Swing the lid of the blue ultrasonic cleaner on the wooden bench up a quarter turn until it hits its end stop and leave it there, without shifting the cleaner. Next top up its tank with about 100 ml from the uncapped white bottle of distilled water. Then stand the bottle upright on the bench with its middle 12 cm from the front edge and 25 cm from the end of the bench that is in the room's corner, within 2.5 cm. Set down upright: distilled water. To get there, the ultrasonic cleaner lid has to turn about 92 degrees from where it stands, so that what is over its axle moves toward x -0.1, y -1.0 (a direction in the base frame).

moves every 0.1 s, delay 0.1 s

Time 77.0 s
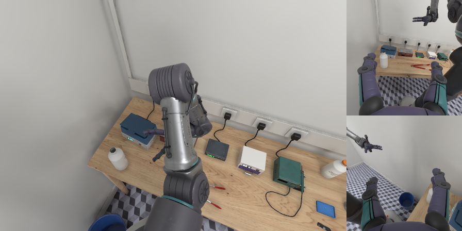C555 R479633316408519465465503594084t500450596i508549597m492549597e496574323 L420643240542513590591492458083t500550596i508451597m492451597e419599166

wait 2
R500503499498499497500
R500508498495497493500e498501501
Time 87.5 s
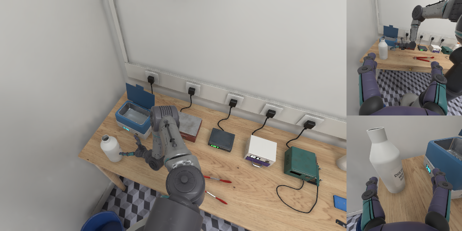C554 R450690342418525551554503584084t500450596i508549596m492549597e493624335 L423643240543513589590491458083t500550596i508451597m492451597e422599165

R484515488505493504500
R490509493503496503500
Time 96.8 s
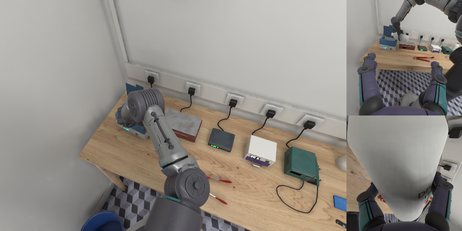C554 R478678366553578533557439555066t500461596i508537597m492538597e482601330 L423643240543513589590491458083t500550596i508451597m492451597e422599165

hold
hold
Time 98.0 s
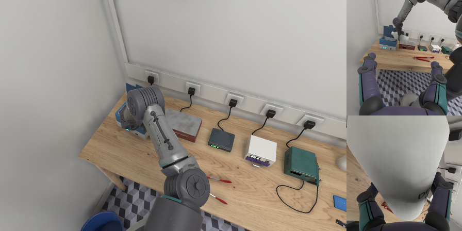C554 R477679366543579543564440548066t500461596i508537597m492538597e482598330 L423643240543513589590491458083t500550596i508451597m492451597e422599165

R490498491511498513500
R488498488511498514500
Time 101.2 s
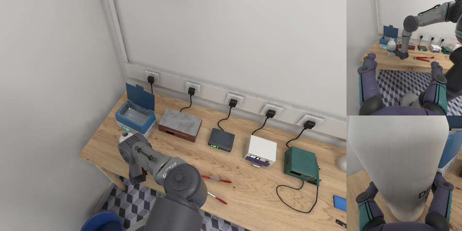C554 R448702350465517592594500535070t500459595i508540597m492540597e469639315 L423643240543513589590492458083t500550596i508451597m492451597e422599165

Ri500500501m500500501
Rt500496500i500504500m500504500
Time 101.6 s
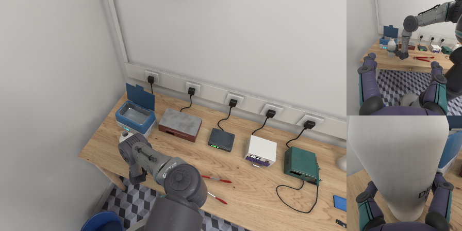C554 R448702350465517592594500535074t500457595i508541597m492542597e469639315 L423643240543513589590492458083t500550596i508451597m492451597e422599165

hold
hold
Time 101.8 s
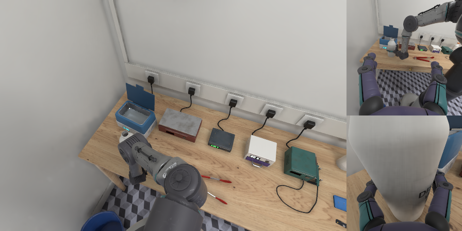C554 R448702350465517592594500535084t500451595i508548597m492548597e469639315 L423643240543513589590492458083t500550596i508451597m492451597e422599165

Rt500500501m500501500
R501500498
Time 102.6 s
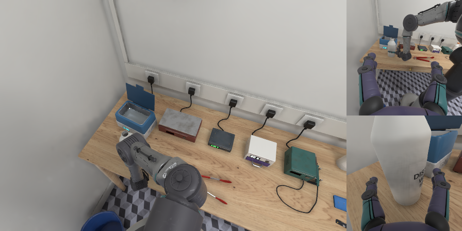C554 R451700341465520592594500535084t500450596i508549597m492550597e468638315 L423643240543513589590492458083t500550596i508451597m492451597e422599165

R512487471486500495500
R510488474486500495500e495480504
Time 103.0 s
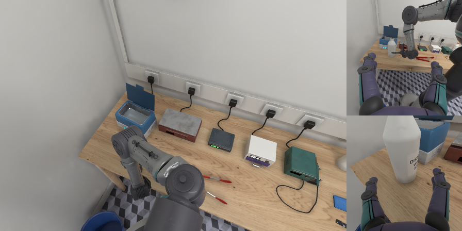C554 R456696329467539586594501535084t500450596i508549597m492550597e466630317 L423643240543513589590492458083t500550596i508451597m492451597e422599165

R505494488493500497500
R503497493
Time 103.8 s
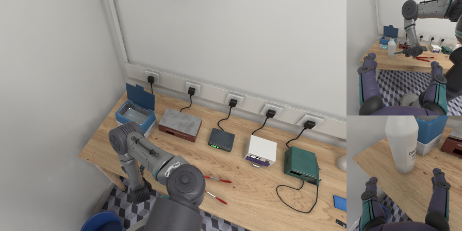C554 R459693323469549581594500535084t500450596i508549597m492550597e465625318 L423643240543513589590492458083t500550596i508451597m492451597e422599165

hold
hold
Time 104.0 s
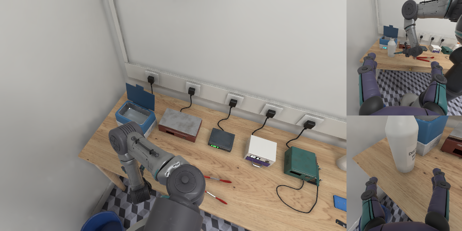C554 R459693323469549581594500535084t500450596i508549597m492550597e465625318 L423643240543513589590492458083t500550596i508451597m492451597e422599165

R500499500
hold
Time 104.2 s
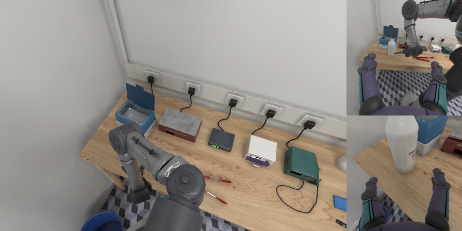C554 R459693323469549581594500535084t500450596i508549597m492550597e465626318 L423643240543513589590492458083t500550596i508451597m492451597e422599165

hold
hold
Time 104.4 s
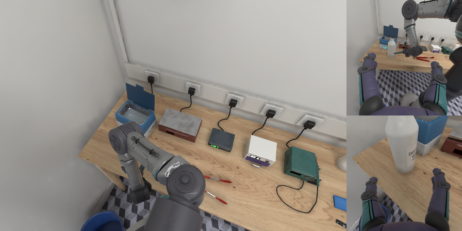C554 R458693323469549581594500535084t500450596i508549597m492550597e465625318 L423643240543513589590492458083t500550596i508451597m492451597e422599165

hold
hold
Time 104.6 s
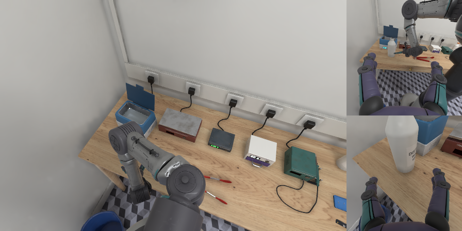C554 R458693323469549581594500535084t500450596i508549597m492550597e465625318 L423643240543513589590492458083t500550596i508451597m492451597e422599165

hold
hold
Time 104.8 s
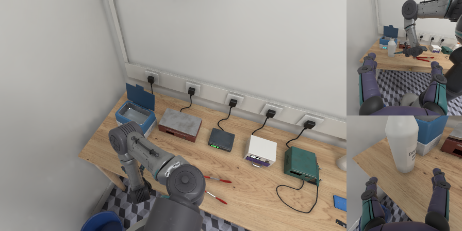C554 R458693323469549581594500535084t500450596i508549597m492550597e465625318 L423643240543513589590492458083t500550596i508451597m492451597e422599165

done
